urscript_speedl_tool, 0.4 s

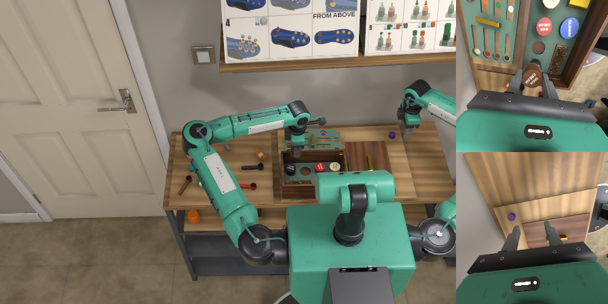R 556 1481 1163, 0 100 0, -3 0 -100, 53. L 130 1473 1090, 0 100 0, -3 -1 -100, 41. Base. Camera 1637, -7 80 59, 100 9 0

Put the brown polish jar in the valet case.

speedl(in_tool([0.000, 0.000, 0.000, 0.00, 0.00, 0.00]), a=5) # right
rq_move(132) # right
speedl(in_tool([0.089, 0.034, 0.012, 0.00, 0.00, 0.00]), a=5) # left
rq_move(185) # left
set_base([0.000, 0.000, 0.000])
